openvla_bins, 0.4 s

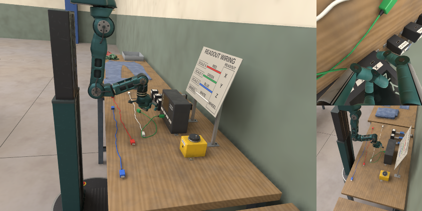R -48 27 1431, 36 53 77, 52 -80 30, 40, tips 0 29 106, 24 14 153, -23 13 152. Base. Camera 620, 9 -93 -37

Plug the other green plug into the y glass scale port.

104 123 148 138 46 94 68 128 128 128 128 128 128 128 128 128 128 128 128
